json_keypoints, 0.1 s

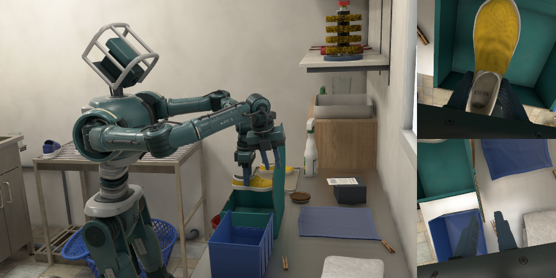R 627 -190 1165, 16 25 -95, 99 1 17, 25. L 503 36 1030, -1 2 -100, -1 -100 -2, 39. Base. Camera 805 -1575 1598, -26 94 -24, 97 25 -6
{"right": {"points": [608.0, -220.7, 1279.5, 605.4, -190.5, 1161.3, 649.2, -190.0, 1168.8]}, "left": {"points": [504.0, 33.9, 1150.3, 502.7, 6.3, 1029.8, 503.2, 65.7, 1030.8]}, "base": [0.0, 0.0, 0.000]}

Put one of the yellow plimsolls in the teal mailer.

{"right": {"points": [608.2, -220.8, 1280.1, 605.5, -190.5, 1161.9, 649.4, -190.0, 1169.4]}, "left": {"points": [507.5, -28.6, 1151.3, 506.6, -51.2, 1030.9, 507.0, -2.5, 1031.6]}}
